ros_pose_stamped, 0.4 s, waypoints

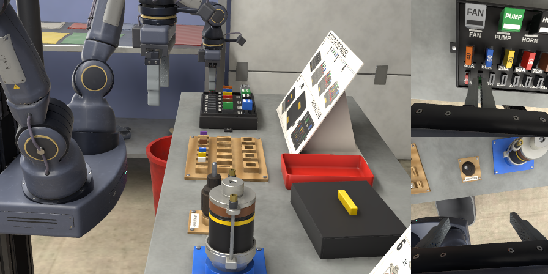R 325 -328 291, 0 0 -100, 0 -100 0, 110. L 381 435 82, 0 0 -100, 5 -100 0, 4. Base. Camera 477 -1353 596, -6 93 -36, 100 7 2
right_pose: {position: {x: 0.3254, y: -0.3283, z: 0.2914}, orientation: {x: 1.000, y: 0.000, z: -0.001, w: 0.000}}
right_gripper: {position: 0.1100}
left_pose: {position: {x: 0.3808, y: 0.4355, z: 0.0821}, orientation: {x: 1.000, y: 0.025, z: 0.000, w: 0.002}}
left_gripper: {position: 0.0041}
base: {forward: 0.0000, left: 0.0000, turn_left: 0.000}

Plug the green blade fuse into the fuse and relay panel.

right_pose: {position: {x: 0.3255, y: -0.3287, z: 0.2912}, orientation: {x: 1.000, y: 0.000, z: 0.000, w: 0.000}}
left_pose: {position: {x: 0.3810, y: 0.4343, z: 0.0799}, orientation: {x: 1.000, y: 0.023, z: 0.000, w: 0.001}}
left_gripper: {position: 0.0001}
base: {forward: 0.0001, left: 0.0002, turn_left: 0.000}
